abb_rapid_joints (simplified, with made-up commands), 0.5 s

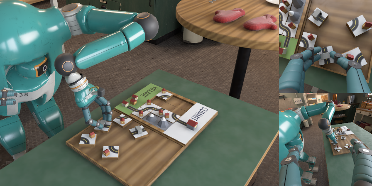R joints 55 56 18 120 128 -87 63, 384 -158 275, -10 94 -34, 99 9 -5, 126, tips 0 -75 146, 12 74 147, -12 74 147. L joints 117 51 -87 129 -108 99 35, 437 120 43, 35 28 -89, 37 -92 -14, 22, tips 0 20 146, 12 -19 147, -12 -20 147. Torso joints 365. Base. Camera 1112 -282 679, -64 53 -55, 64 77 1
T_ROB_R: MoveAbsJ [54.8,55.9,17.8,119.5,127.6,-87.0,62.9], v10, fine, tool0;
T_ROB_R: g_MoveTo 126.1;
T_ROB_R: Set_thumb [0.0,-74.9,145.6];
T_ROB_R: Set_index [11.5,73.6,146.7];
T_ROB_R: Set_middle [-11.5,73.6,146.7];
T_ROB_L: MoveAbsJ [117.4,51.1,-87.0,129.1,-107.6,98.7,34.6], v10, fine, tool0;
T_ROB_L: g_MoveTo 22.0;
T_ROB_L: Set_thumb [0.0,19.7,145.8];
T_ROB_L: Set_index [11.5,-18.9,146.5];
T_ROB_L: Set_middle [-11.5,-20.0,146.8];
Set_torso [364.6];
Set_base [0.0,0.0,0.0];

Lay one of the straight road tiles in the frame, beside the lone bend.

T_ROB_L: MoveAbsJ [118.2,51.5,-86.1,129.3,-106.2,99.2,34.2], v20, fine, tool0;
T_ROB_L: g_MoveTo 5.0;
T_ROB_L: Set_thumb [0.0,15.0,143.9];
T_ROB_L: Set_index [11.5,-16.4,145.5];
T_ROB_L: Set_middle [-11.5,-14.9,145.7];
Set_base [-0.1,0.1,0.0];
